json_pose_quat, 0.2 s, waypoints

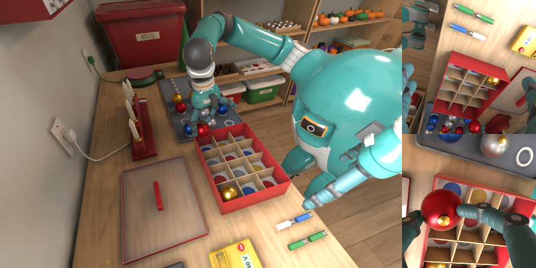R 495 -81 137, -15 -7 -99, -94 -31 16, 96, tips 0 -65 146, 12 -5 137, -12 103 128. L 370 251 221, 9 -24 -97, 95 33 1, 126, tips 0 75 145, 12 -74 147, -12 -74 147. Base. Camera 654 364 534, -20 -70 -69, -95 30 -4
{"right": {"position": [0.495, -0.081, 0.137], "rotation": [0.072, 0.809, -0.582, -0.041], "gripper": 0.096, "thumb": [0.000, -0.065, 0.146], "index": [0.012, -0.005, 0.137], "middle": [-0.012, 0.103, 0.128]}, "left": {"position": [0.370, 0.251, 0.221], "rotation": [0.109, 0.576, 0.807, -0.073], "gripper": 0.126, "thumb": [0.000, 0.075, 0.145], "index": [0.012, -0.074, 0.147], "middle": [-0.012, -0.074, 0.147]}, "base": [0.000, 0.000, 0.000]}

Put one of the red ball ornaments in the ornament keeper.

{"right": {"position": [0.490, -0.028, 0.137], "rotation": [0.061, 0.849, -0.525, -0.028], "gripper": 0.081, "thumb": [0.000, -0.059, 0.146], "index": [0.012, -0.010, 0.134], "middle": [-0.012, 0.102, 0.129]}, "left": {"rotation": [0.109, 0.576, 0.807, -0.074]}}
